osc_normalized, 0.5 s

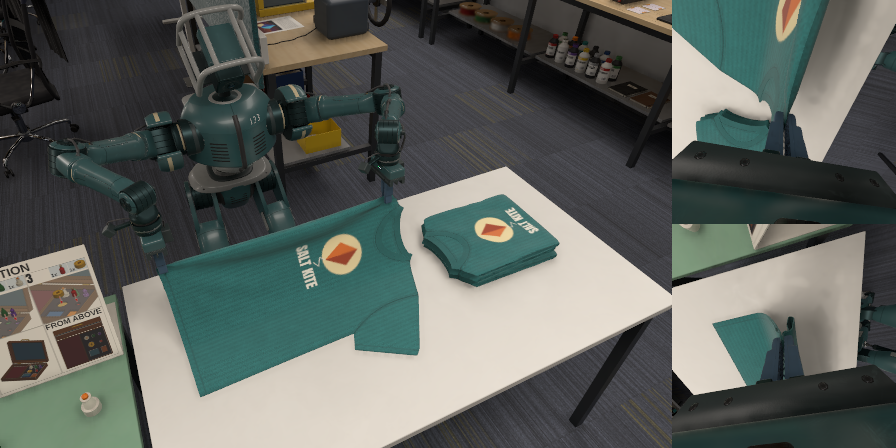R 509 -318 208, 7 0 -100, -100 -1 -7, 4. L 509 316 210, 8 0 -100, -100 0 -8, 4. Base. Camera 1454 -280 1084, -68 31 -66, 42 91 -1

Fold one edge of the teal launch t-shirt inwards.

[-0.064, 0.004, 0.086, 0.004, -0.041, 0.000, 0.90, -0.064, 0.001, 0.086, 0.000, -0.027, 0.000, 0.90, 0.000, 0.000, 0.000]
